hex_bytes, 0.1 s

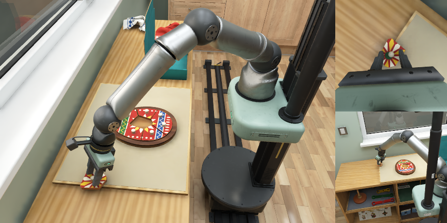R -233 700 466, -31 93 -21, -56 0 83, 40. Base. Camera 739, 0 67 74, 100 0 0

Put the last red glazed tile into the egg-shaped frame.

800800800800800800FFF800800800
